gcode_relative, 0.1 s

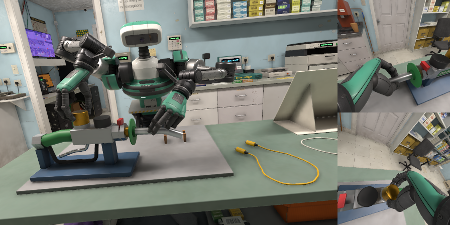R 664 -162 198, -4 1 -100, 79 -61 -4, 39, tips 13 18 125, 24 72 125, 5 72 125, -10 41 58, -21 41 52. L 676 61 133, 3 -60 -80, -100 5 -7, 14, tips 16 -31 124, 24 -60 125, 10 -61 125, -10 -43 56, -22 -42 51. Base. Camera 1233 111 329, -97 0 -26, 2 100 -9

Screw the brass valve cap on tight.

T1 G91 G1 X0.0 Y0.0 Z0.0 A-0.3 B0.1 C-2.5 S24.5
T1 M100 (index) -0.2 0.0 0.9
T1 M100 (middle) 0.0 1.5 0.3
T2 G91 G1 X0.0 Y0.0 Z0.0 A0.0 B0.0 C0.0 S0.0
T2 M100 (middle) -0.4 -2.2 1.8
